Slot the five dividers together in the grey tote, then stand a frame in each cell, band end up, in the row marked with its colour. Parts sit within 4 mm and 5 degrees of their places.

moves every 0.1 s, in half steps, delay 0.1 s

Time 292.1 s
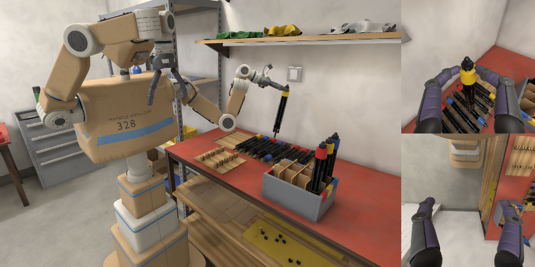C522 R470543442500600500574500568126t500426646i500574647e413494429 L606559534592538488488500401025t500520645i500478646e529597521

L505474372499544492500
L502478371497546493500
L499482370498546494500
L498484371498546496500
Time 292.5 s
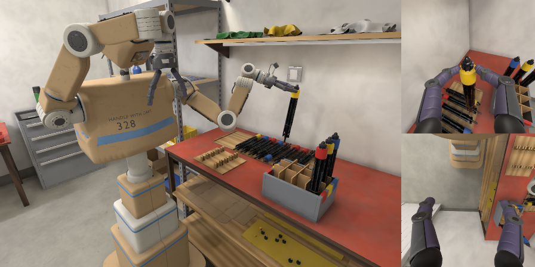C522 R470543442500600500574500568126t500426646i500574647e413494429 L607555507586532460458500409025t500520645i500478646e527588500

L492486369498546496500
L489490372497544497500
L489492370497546497500
L489492372497546499500
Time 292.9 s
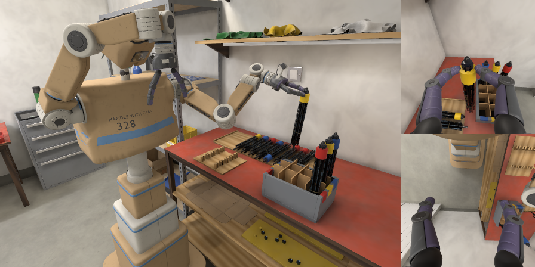C522 R470543442500600500574500568126t500426646i500574647e413494429 L606553479569530434431500427025t500520645i500478646e523576485

L489492377497544499500
L489494385499540498500
L490494404499534498500
L491496428500526500500
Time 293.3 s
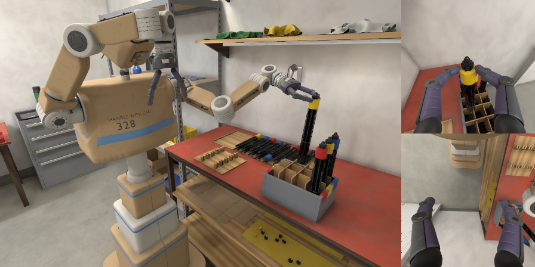C522 R470543442500600500574500568126t500426646i500574647e413494429 L604553454547528416413500451025t500520645i500478646e520566478

L493496453498516501500
L495496474498508501500
L495494489500504500500
L495496498
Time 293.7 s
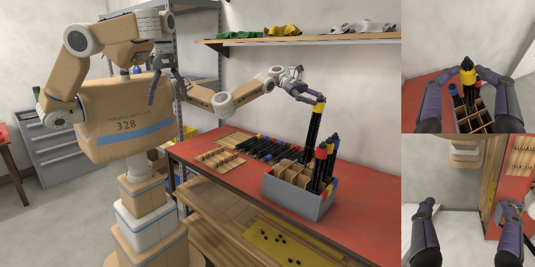C522 R470543442500600500574500568126t500426646i500574647e413494429 L603552444537528411408499461025t500520645i500478646e520561478

hold
hold
hold
hold
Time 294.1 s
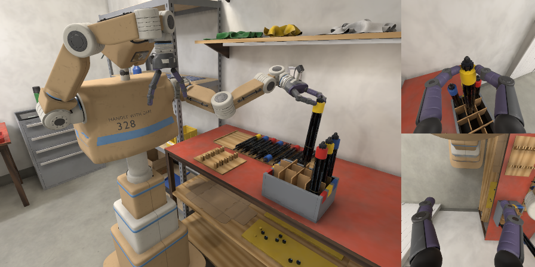C522 R470543442500600500574500568126t500426646i500574647e413494429 L603553444537528411408500462025t500520645i500478646e521561478

hold
hold
hold
hold
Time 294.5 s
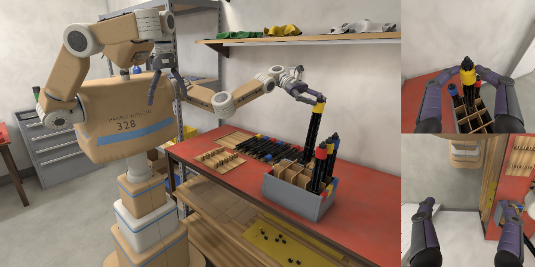C522 R470543442500600500574500568126t500426646i500574647e413494429 L603553444537528411408500462025t500520645i500478646e521561478

L497504499497500499500
L496514495494500496500
L495534493494500496500
L496552495496500495500
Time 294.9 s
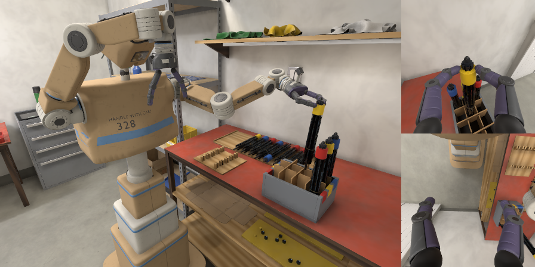C522 R470543442500600500574500568126t500426646i500574647e413494429 L603555444537525411408500462025t500520645i500478646e520561477

L495574498497500497500
L496584500
L496588500
L496584500
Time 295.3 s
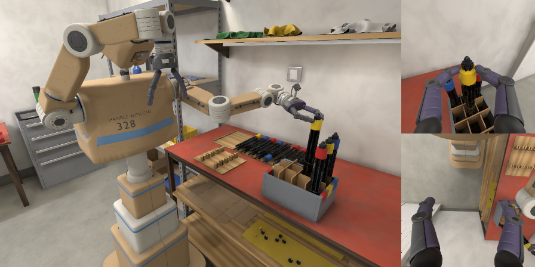C522 R470543442500600500574500568126t500426646i500574647e413494429 L603571443537523410408500462025t500520645i500478646e516564475

L496568500
L496554500
L496534502
L496524502
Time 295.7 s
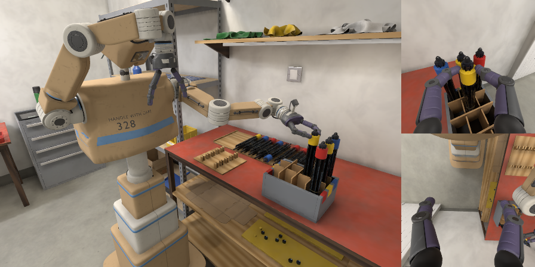C522 R470543442500600500574500568126t500426646i500574647e413494429 L603585443537523410408500462025t500520645i500478646e515568475

L496512502
L496504502
L496500502
Lt500474488i500540477
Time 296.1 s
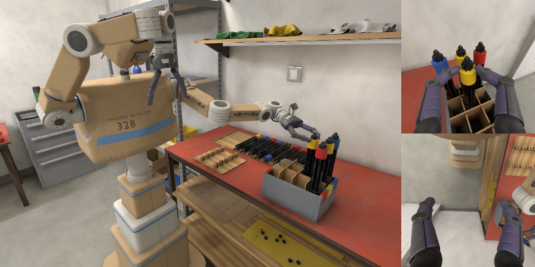C522 R470543442500600500574500568126t500426646i500574647e413494429 L603588443537523410408501462025t500520645i500478646e516569475

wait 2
L497500499t500486495i500522491
L496502500t500499500i500500501
L496500500t500502500i500498500
Lt500504500i500496500
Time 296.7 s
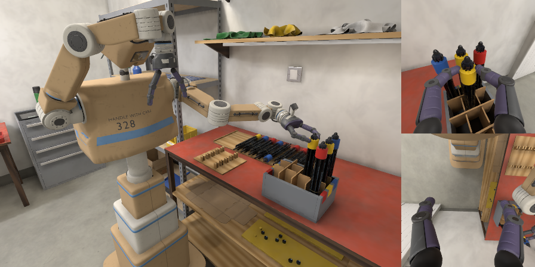C522 R470543442500600500574500568126t500426646i500574647e413494429 L603588443537523410408501462027t500521646i500478646e516569475

L498494501t500506500i500496500
L496492502t500506500i500496500
Lt500503500
Lt500501500i500499500
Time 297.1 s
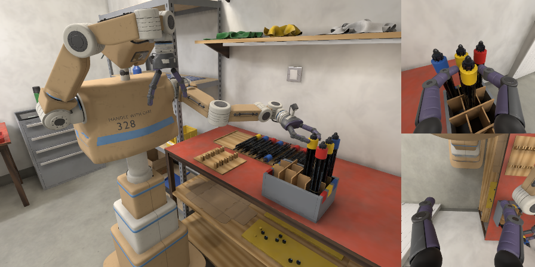C522 R470543442500600500574500568126t500426646i500574647e413494429 L603588443537523410408500462037t500527646i500473647e516569475

hold
hold
L490484517
L482472536
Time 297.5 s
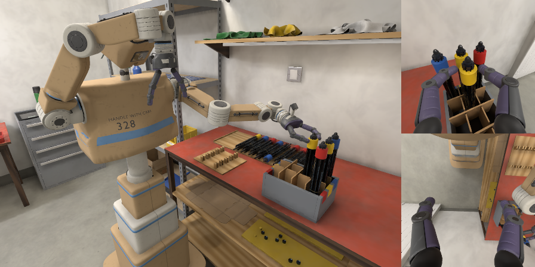C522 R470543442500600500574500568126t500426646i500574647e413494429 L603588443537523410408500462039t500528646i500472647e516569475

L478466551500496500500
L481468562498494501500
L486478575496486502500
L494492589494478502500
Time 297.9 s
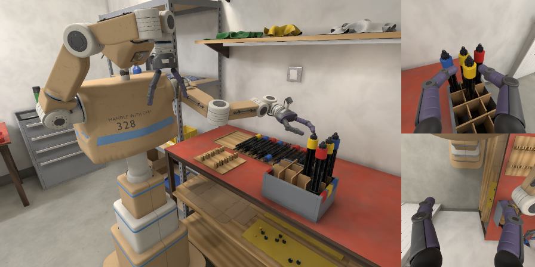C522 R470543442500600500574500568126t500426646i500574647e413494429 L600583453540523411409500459039t500528646i500472647e515568475

L503506605490468502500
L513518618487460501500e518476507
L515524624487454501500e525466513
L517528627487452501500e532460519
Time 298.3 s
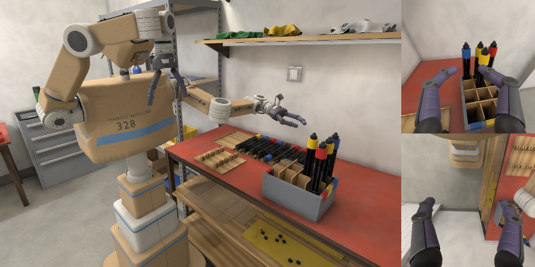C522 R470543442500600500574500568126t500426646i500574647e413494429 L601584474557518420419496441039t500528646i500472647e517565476

L517526627487450501500e538454529
L516528626489450500500
L513526623492450501500
L510528626493448503500
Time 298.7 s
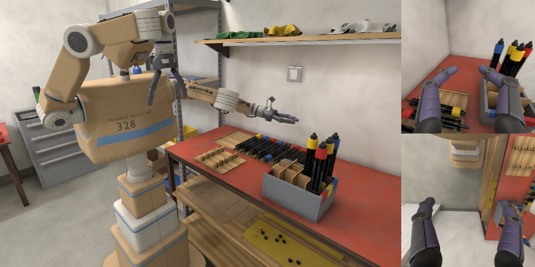C522 R470543442500600500574500568126t500426646i500574647e413494429 L606590500581511443444489418039t500528646i500472647e525555481

L504526627492448508500
L498526623494448511500
L490528621494446518500
L484528622493444525500
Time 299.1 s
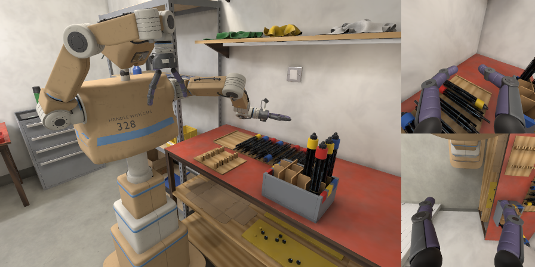C522 R470543442500600500574500568126t500426646i500574647e413494429 L609596527596513475477482404039t500528646i500472647e534543494

L474528619491446530500
L470528619487446531500e505464533
L468530620484446533500e506472534
L466536621479450533500e510484539
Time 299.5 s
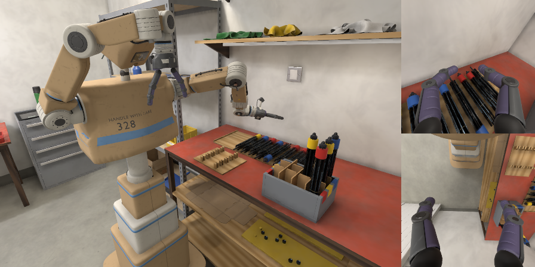C522 R470543442500600500574500568126t500426646i500574647e413494429 L605603552595531510518476405039t500528646i500472647e537533504

L462546616475460534500e517498556
L459554609473468533500e523506579
L455564599469480535500e523512605
L452572596467488536500e520526624
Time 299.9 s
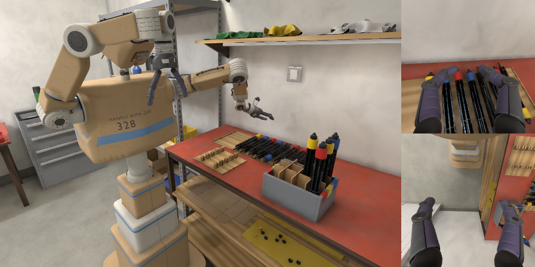C522 R470543442500600500574500568126t500426646i500574647e413494429 L598614576579554529551470419039t500528646i500472647e540532516

L450576586466498534500e510538632
L449576576467504529500e499548635
L457566562470506526500e489546622
L466548547475506519500
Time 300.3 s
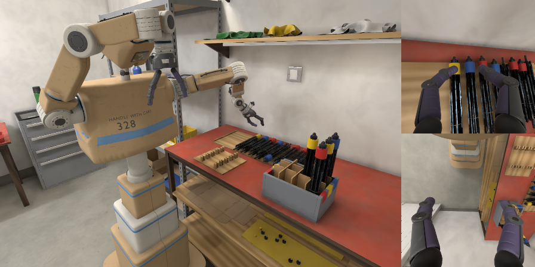C522 R470543442500600500574500568126t500426646i500574647e413494429 L588631594562577518562466429039t500528646i500472647e543539542

L480524524487504510500
hold
hold
hold
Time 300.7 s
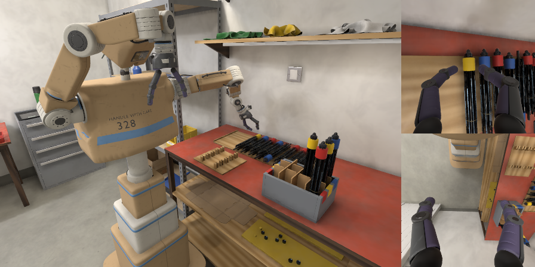C522 R470543442500600500574500568126t500426646i500574647e413494429 L584638600555583507563464431039t500528646i500472647e541544554

hold
hold
L498496501
L500496500
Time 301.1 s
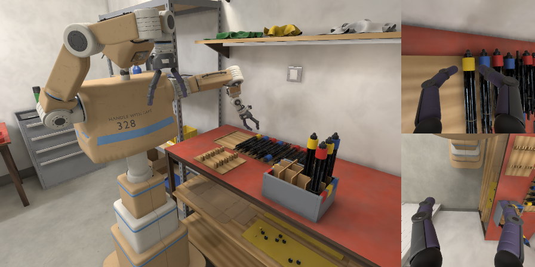C522 R470543442500600500574500568126t500426646i500574647e413494429 L584638600555583507563464431039t500528646i500472647e541544554

hold
hold
hold
L506514500502498499500
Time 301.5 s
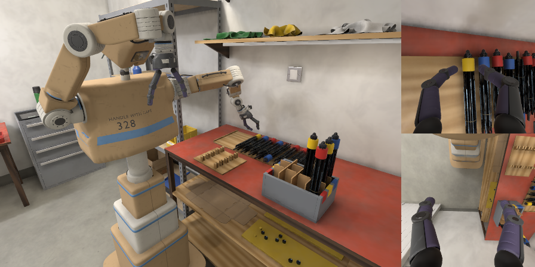C522 R470543442500600500574500568126t500426646i500574647e413494429 L584638600555583507563464431039t500528646i500472647e541544554

L515530500503498497500
L520536502503498497500
L518534501503498497500
L517530499
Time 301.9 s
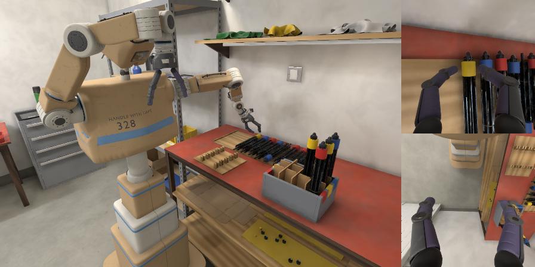C522 R470543442500600500574500568126t500426646i500574647e413494429 L588644601556582509563464431039t500528646i500472647e540547556

L515528500
L513524501
L510520502
L506510500
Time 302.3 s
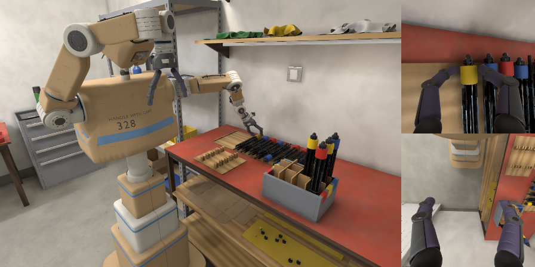C522 R470543442500600500574500568126t500426646i500574647e413494429 L592651601557582510563464431039t500528646i500472647e540551559

hold
hold
L499498498i500498500
Lt500496500i500504500
hold
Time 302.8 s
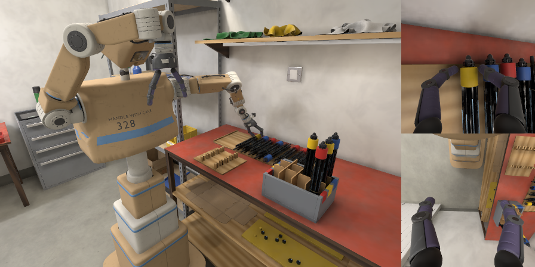C522 R470543442500600500574500568126t500426646i500574647e413494429 L592652601556582510564465431038t500528646i500473646e539552560

L497500499t500496500
Lt500496500i500504500
L497498499t500501500i500503501
Lt500496499i500506499
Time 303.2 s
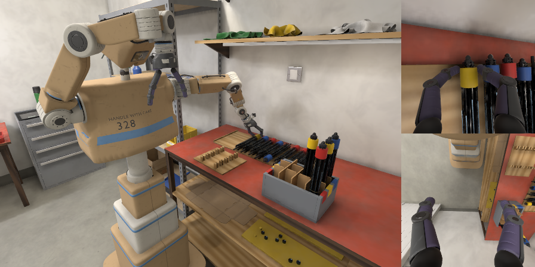C522 R470543442500600500574500568126t500426646i500574647e413494429 L592652601556582510564465431030t500524646i500477646e539552560

L498496496t500485495i500521493
Lt500474489i500533484
L497494499i500533483
L497492499501500502500t500483493i500525489
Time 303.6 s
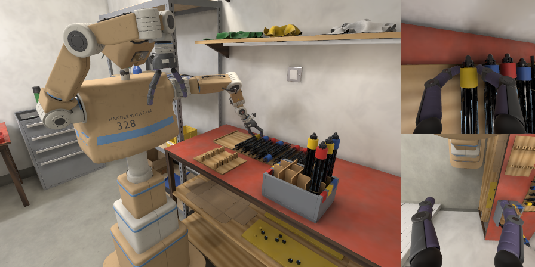C522 R470543442500600500574500568126t500426646i500574647e413494429 L593652601556582510563464431026t500522645i500479646e539552560

L497488499503500503500t500490497i500516494
L497484497507500506500
L497482497510500509500
L500478496512500512500
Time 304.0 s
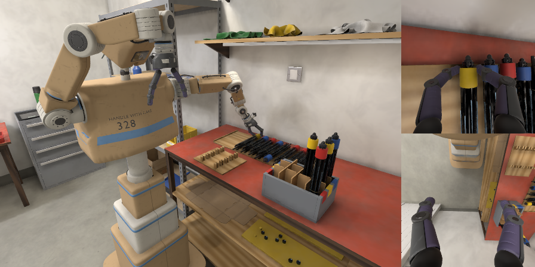C522 R470543442500600500574500568126t500426646i500574647e413494429 L593651601555583512564467431027t500522645i500479646e540551558

L501474497514500513500
L499472498514500513500t500486495i500521492
L499472498516500513500t500483494i500524490
L498470496517500515500t500481492i500528487
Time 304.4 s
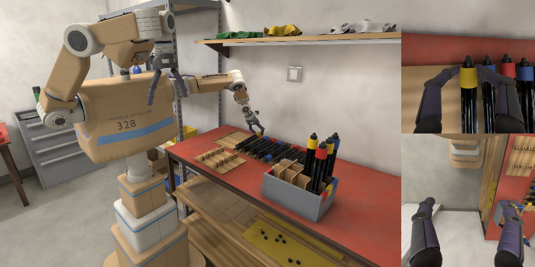C522 R470543442500600500574500568126t500426646i500574647e413494429 L593647600547586519566480428027t500522645i500479646e543548550

L498464494515500515500t500478491i500531485
L497452493514500512500t500476489i500535482
L492440492513500510500t500475488i500536481e501464461
L486424488509500507500
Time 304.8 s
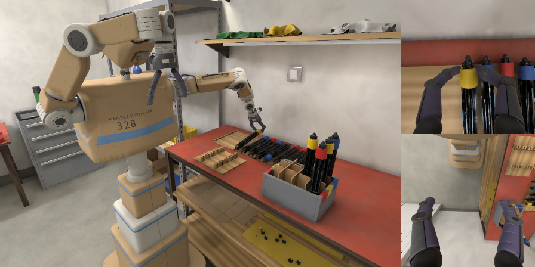C522 R470543442500600500574500568126t500426646i500574647e413494429 L593641600539587529567494426026t500522645i500479645e544544541

L483410485508500503500t500475489
L476396480
L472392475504500498500
L465394469
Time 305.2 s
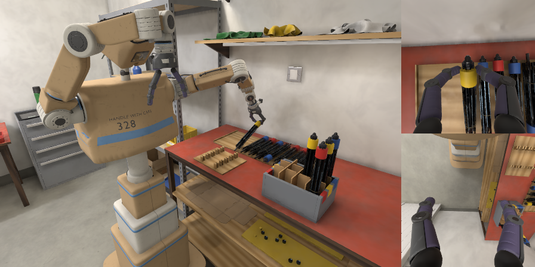C522 R470543442500600500574500568126t500426646i500574647e413494429 L590623597537587534567500426025t500521645i500479645e542532531

L458396461501500497500e467430447
L450402454e459430444
L444408450502500499500e452436438
L440414441502502499500e447444431
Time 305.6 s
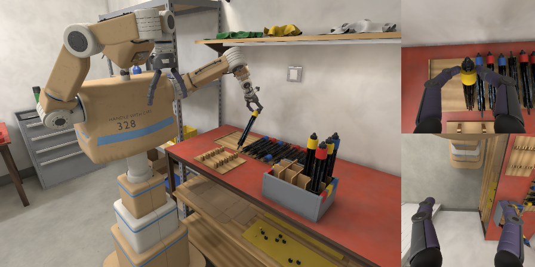C522 R470543442500600500574500568126t500426646i500574647e413494429 L582603590539585535567500426025t500521645i500479645e535518519

L442420435502506499500e441450432
L451430430500510500500e439456437
L460436426500518500500e436462442
L477448425500526500500e444470454
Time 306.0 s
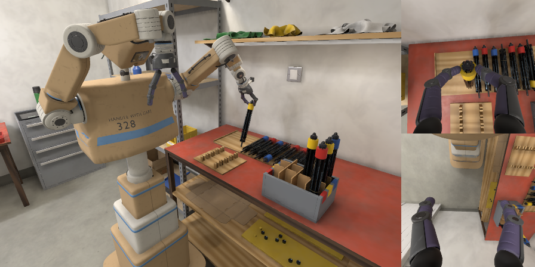C522 R470543442500600500574500568126t500426646i500574647e413494429 L571587577541584535565500424025t500521645i500479645e523506505

L492454425501532502500e448476465
L506462426499536503500
L516468430498538501500
L521468431499540498500
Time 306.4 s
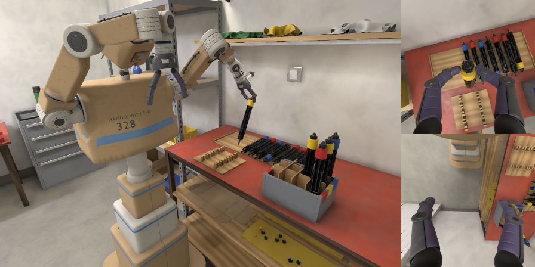C522 R470543442500600500574500568126t500426646i500574647e413494429 L569578562548584527548501412025t500521645i500479645e511501497

L521470432499540498500
L521470431499542498500
L523470432499542498500
L523468432499540498500
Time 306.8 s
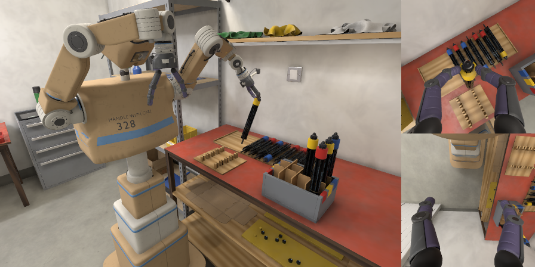C522 R470543442500600500574500568126t500426646i500574647e413494429 L574573547554583512521500402025t500521645i500479645e506498496

L522466428499540498500e486486508
L522466428498540496500e487486510
L522466428498540494500e492490512
L522466423500540494500e496492510
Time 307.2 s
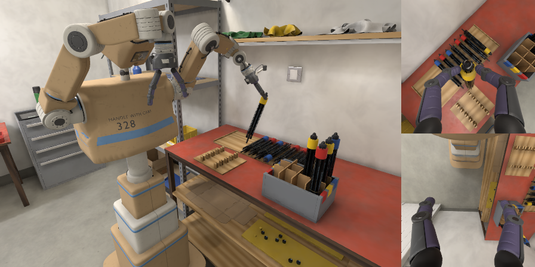C522 R470543442500600500574500568126t500426646i500574647e413494429 L580567532556583496493500400025t500521645i500479645e503495497

L520464420499540492500
L521464415496540491500
L520466409493538490500
L520468403492538486500
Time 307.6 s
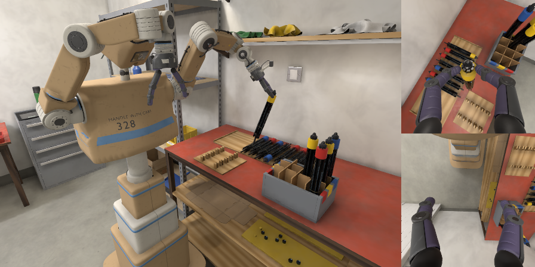C522 R470543442500600500574500568126t500426646i500574647e413494429 L584561515557580480466501406025t500521645i500479645e502494498

L517470397491536484500
L515474396490532482500
L512478391489530483500
L510482389486526482500e503512488
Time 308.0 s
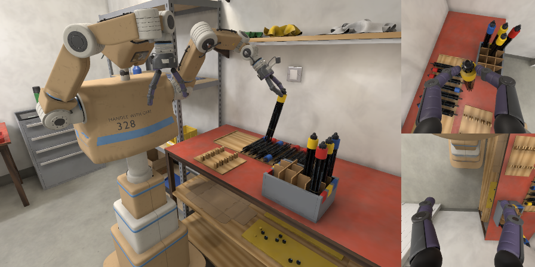C522 R470543442500600500574500568126t500426646i500574647e413494429 L589555494557573461444500417025t500521645i500479645e502495497

L508486390484524483500e505514485
L507488393483522481500e507518482
L507492397482520484500e512520477
L505494413485516485500e511520480
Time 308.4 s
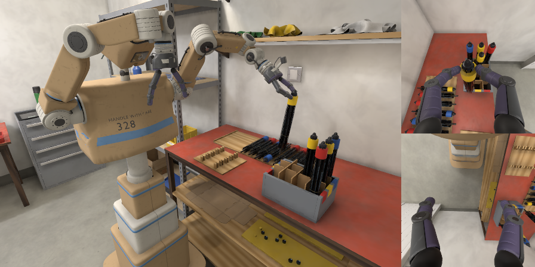C522 R470543442500600500574500568126t500426646i500574647e413494429 L591553471556561445430500429025t500521645i500479645e502497493

L503496429486512488500
L500496454491508493500
L499494472494504496500
L498494490498502496500
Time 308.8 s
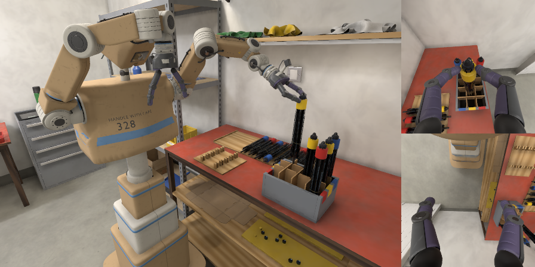C522 R470543442500600500574500568126t500426646i500574647e413494429 L592552455555551434424499436025t500521645i500479645e503501490

hold
hold
hold
hold
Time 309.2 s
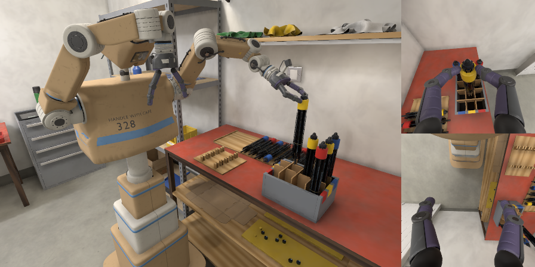C522 R470543442500600500574500568126t500426646i500574647e413494429 L593552454555550433423500436025t500521645i500479645e503501489

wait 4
L497508499
L498522496
L500544494503500501500
L498562494t500476490i500537480
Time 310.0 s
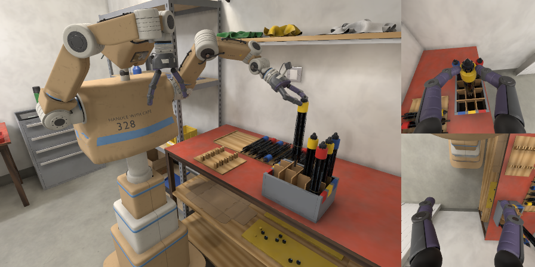C522 R470543442500600500574500568126t500426646i500574647e413494429 L593555453555550433423500436025t500521645i500479645e504502489

L497578497
L496586500e531540485
L496584502e530538489
L496578502
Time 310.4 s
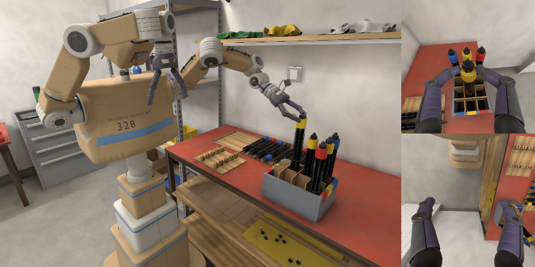C522 R470543442500600500574500568126t500426646i500574647e413494429 L593572453555551434423500436025t500521645i500479645e508509485

L496562502
L496546500
L496530502
L494518502
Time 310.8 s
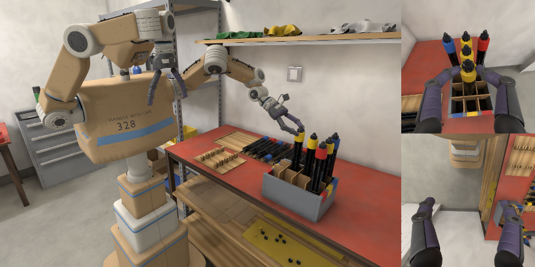C522 R470543442500600500574500568126t500426646i500574647e413494429 L593585453555551434423500436025t500521645i500479645e513516483

L496510502
L496504500
hold
hold
